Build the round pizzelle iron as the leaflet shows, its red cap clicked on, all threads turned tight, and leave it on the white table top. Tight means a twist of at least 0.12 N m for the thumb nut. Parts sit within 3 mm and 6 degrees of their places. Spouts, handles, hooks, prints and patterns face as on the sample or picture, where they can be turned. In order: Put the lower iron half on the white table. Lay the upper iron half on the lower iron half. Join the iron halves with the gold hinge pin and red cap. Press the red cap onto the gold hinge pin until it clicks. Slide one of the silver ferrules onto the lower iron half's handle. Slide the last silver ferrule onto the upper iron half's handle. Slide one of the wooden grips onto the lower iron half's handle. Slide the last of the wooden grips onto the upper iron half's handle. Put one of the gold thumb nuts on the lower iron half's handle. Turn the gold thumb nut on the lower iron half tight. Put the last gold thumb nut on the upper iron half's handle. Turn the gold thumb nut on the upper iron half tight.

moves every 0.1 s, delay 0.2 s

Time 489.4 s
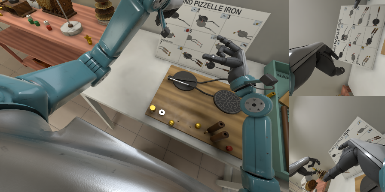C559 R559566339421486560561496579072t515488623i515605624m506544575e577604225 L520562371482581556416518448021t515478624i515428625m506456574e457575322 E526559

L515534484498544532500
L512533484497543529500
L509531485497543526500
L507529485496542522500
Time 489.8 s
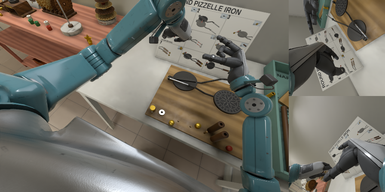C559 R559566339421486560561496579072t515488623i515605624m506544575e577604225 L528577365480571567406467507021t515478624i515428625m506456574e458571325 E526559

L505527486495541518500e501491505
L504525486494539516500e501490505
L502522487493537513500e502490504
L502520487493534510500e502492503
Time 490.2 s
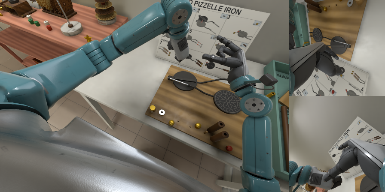C559 R559566339421486560561496579072t515488623i515605624m506544575e577604225 L532591358502572569449441563021t515478624i515428625m506456574e459566327 E526559

L501518488493532507500e501493503
L500516489492529505500e501493503
L500513490492526503500e501493502
L499511490493524501500e501494502
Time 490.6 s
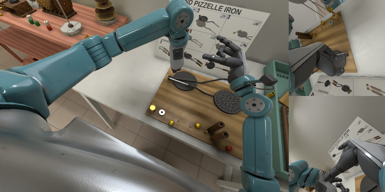C559 R559566339421486560561496579072t515488623i515605624m506544575e577604225 L534600352523580555494444583021t515478624i515428625m506456574e460563328 E526559

L499509491493521500500e500495502
L499508493494518500500e501496502
L499506494495515499500e501496502
L500504495495512499500e500496501
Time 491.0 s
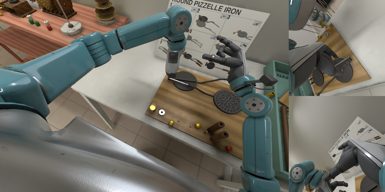C559 R559566340421486560561496579072t515488623i515605624m506544575e577604225 L534604347536585538521453585021t515478624i515428625m506456574e460562329 E526559

L499503496496509499500e501497501
L500502497497507499500e500498501
L499502498498505499500
hold
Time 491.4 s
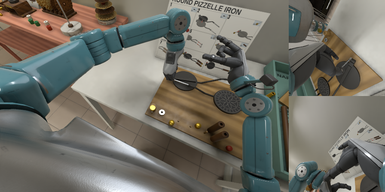C559 R559566339421486560561496579072t515488623i515605624m506544575e577604225 L534606344543587525536458583021t515478624i515428625m506456574e460560329 E526559

L500500500
hold
hold
hold
hold
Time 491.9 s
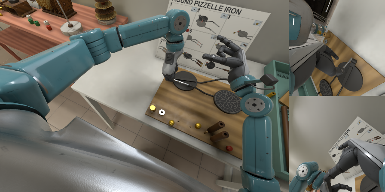C559 R559566339421486560561496579072t515488623i515605624m506544575e577604225 L534607344545587522540459582021t515478624i515428625m506456574e460560330 E526559

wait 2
R510506494496499494500t500504501i500490502
R521512488492499488500t500510502i500485502
R532516483489498483500t500511501i500485501
R537520480486497479500t500513500i500496500
R540522479485497477500t500507500
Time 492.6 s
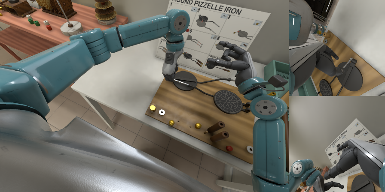C559 R564570336420500559559496580059t515495625i515593626m506544575e582603223 L534607344545587522540459582021t515478624i515428625m506456574e460560330 E526559

R540521479485497476500t500508501i500489500m500500498
R540522479485497476500t500501500i500498500m500500499
R539522480485497477500t500508500i500494500
R539523480485497477500t500499499i500504499m500500501
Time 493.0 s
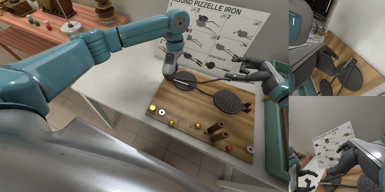C559 R584582326425544550553494584043t515506625i515584626m506544573e604591213 L534607344545587522540459582021t515478624i515428625m506456574e460560330 E526559

R538523480485498477500
R538523480485498477500i500503500
R538523480484497477500t500499500
R538524480484497476500
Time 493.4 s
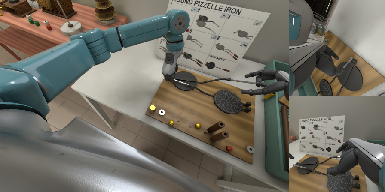C559 R601593317444575535549495587045t515506624i515588625m506544574e614580209 L534607344545587522540459582021t515478624i515428625m506456574e460560330 E526559

R536523481485497477500
R529519484488498482500
R521514489492499487500
R511508494495499492500
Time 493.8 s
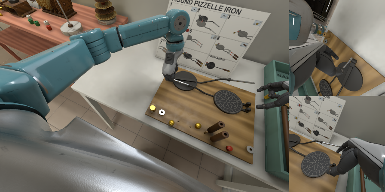C559 R615602309468593517544499590045t515505624i515588626m506544574e618575208 L534607344545587522540459582021t515478624i515428625m506456574e460560330 E526559

hold
hold
hold
hold
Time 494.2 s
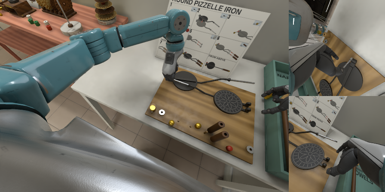C559 R620605306477597511543500590045t515505624i515588626m506544574e619573207 L534607344545587522540459582021t515478624i515428625m506456574e460560330 E526559

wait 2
R496513504t500505500i500496500 L499512504503500498500t500495500i500504500
R493524507500499500500 L498523508506499497500
R493527507i500496500 L499526508506499498500i500504500
R496523505t500508500i501491500m500500499 L502521506504499498500t501492498i501508498m500500499
R497520502t500501500i500499500m500499500 L504518503t500499500i500502500m500500501
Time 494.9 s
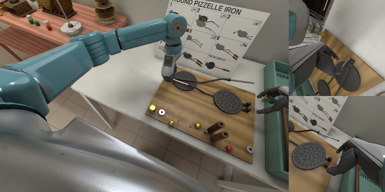C559 R618612308477597511543500590040t516509624i515585626m506544574e617576209 L534613346547584527538454580016t515474624i516431625m506457574e458563329 E526559

R498517501t500508499i500492499m500500499 L505515503t500494499i500507499m500500499
R499511500t500498500i500503500m500500501 L504509502t501486496i502514496m500500497
R500504500i500503500 Lt499502501i499498501m500500501
Lm500500502
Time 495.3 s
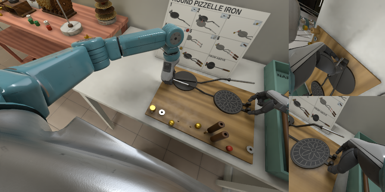C559 R617619309477597511542500591033t515514624i515579625m506543574e615579209 L535619348548583529537451579009t515471624i516436625m506457574e459565327 E526559

Lt499510502i498490502
Li499496500
hold
Li500497500
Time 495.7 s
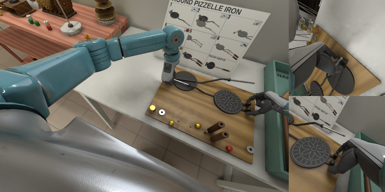C559 R617620309477597511543500591036t515512624i515582625m506544575e615579209 L536620348548583529537451579010t515471624i515436625m506457575e460565327 E526559

hold
Li500497501
Rt500505500i500495500 Lt501496501i500502501
hold
Rt500505500i500495500 Lt500495500i500504500
Rt500504500i500495500 L500501500t500494500i500506500
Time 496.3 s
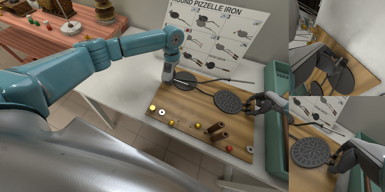C559 R617620309477597511543500591033t516514624i515580625m506544575e615579209 L535620348548583529537451579011t515472625i515435626m506457575e460565327 E526559

Rt500504500i500495500 Lt499494500i500506500
Rt500504500i500495500 Lt500495500i501506500
Rt500499500i500495500 Lt500495500i501506500
Ri500495500 Lt500495500i501506500
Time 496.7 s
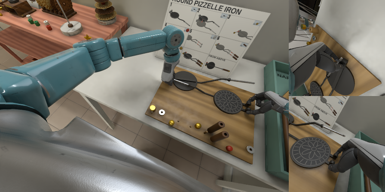C559 R617620309477597511543500591025t516518625i515573625m506544575e615579209 L535620348548583529537451579000t515464625i516442626m506457575e460565327 E526559

Ri499498500 Lt500494500i500506500
Rt500509499i500493499m500500498 Lt501494498i501506498
Rt500514498i501489497m500500497 Lt502485494i503515493m500500497
Rm500500497 Lt503476489i505523489
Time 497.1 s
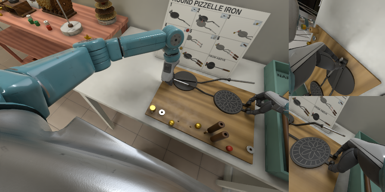C559 R617620309477597511543500591025t516517625i515570626m506544575e615579209 L535620348548583529537451579000t515462626i516445626m506457575e460565327 E526559

R500500500t500514497i501489497m500500497 L500499500t503472487i504524487m500500497
R500498500m500500497 L500497500i504524488m500500497
R501495500t501516497i502487497m500500497 L500494500t503476489m500500497
R501491500t501517497i502485496m500500497 L500491500m500500497
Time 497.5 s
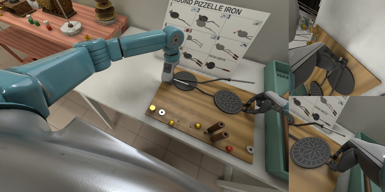C559 R617620309477597511542500591020t516521624i515568625m506544571e615579209 L535620348548583529537451579000t515458624i517449625m506456571e460565327 E526559

R501490500t501519496i502482495m500500497 L499492500i504524488m500500497
Rt501521495i503479494m500500497 L499495500
R500494500t502523493i504477492m500500497 Lm500500497
Rt502526492i504475491m500500497
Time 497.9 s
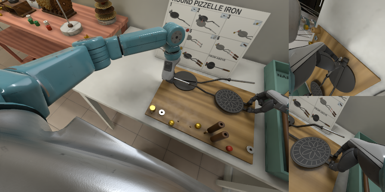C560 R617618309477597511542500591019t515522624i515568625m506544567e615579209 L536617348548583529537452579000t515458623i517449625m506456567e459564328 E526559

Rm500501498 Lm500500497
Rt501525493m500501498
hold
R498494500500499500500 L496496499t504477490m500499499
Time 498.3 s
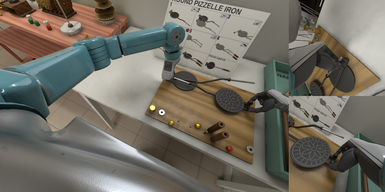C560 R617617309477597511543500590019t516522624i517568625m506544564e616578209 L535617348548583529537452579000t515458623i517449625m506456564e459564328 E526559

R494488501 L491490498500500501500
R486484503500497499500 L481486495499497502500
R477484506499495498500 L470487491497494503500
R471487509499493497500 L462490489496492503500
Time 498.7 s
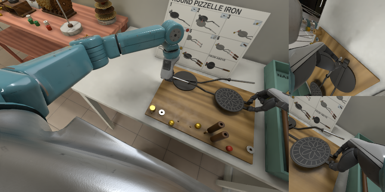C560 R615615310477597510542500591019t516522624i517568625m506545563e616578210 L533615347547583529536452580000t515458624i517449625m506455563e458564328 E526559

R470490511499491496500 L460492487495491504500
R471493512499490496500 L461494485495490505500e465498499
R473495513498490496500 L462497484494489505500e466498498
R474497515499490495500 L464499483494489505500
